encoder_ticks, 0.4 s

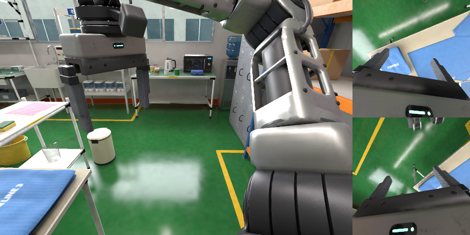R joints 155 51 -120 109 -47 101 -129, 331 -231 409, 0 0 -100, 0 100 0, 110. L joints 123 18 -101 74 -59 98 -124, 468 69 372, 0 0 -100, 0 100 0, 110. Torso joints 419. Base. Head -54 26. Camera 94 -75 524, 53 -73 -44, -81 -58 0
3810,2625,681,3287,1513,3194,586,110,3452,2249,898,2892,1372,3167,633,110,419,0,0,2048,1430,2341

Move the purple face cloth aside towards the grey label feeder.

3811,2626,681,3288,1513,3193,586,110,3452,2248,897,2891,1372,3167,633,110,419,0,0,2208,1430,2341
